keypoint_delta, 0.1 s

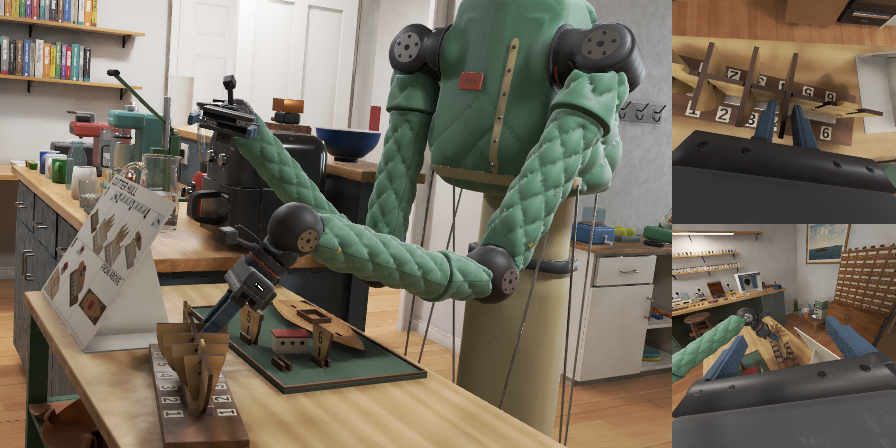R -231 71 1613, -2 7 -100, -99 -15 1, 110. L -170 371 1195, -59 79 -17, -27 0 96, 22. Base. Camera 466, 1 15 99, 100 -9 0

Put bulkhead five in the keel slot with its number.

R500500500500500500500500500 L501474503500499501498499500 B500500500
